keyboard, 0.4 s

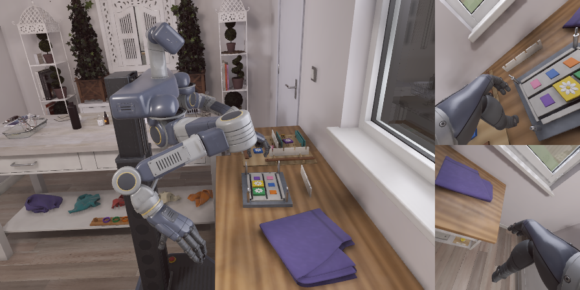R -125 555 604, 0 100 0, 96 0 -27, 96, tips 15 -12 123, 21 106 124, 4 106 125, -13 107 122, -28 104 102. L 166 634 1324, 2 100 -1, -100 2 2, 58, tips 15 -10 124, 24 -83 126, 6 -83 125, -10 -40 65, -22 -38 59. Base. Camera 755, -2 40 92, 100 5 0

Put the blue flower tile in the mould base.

L> d14 f9 w111 q1 little 0 -1 1
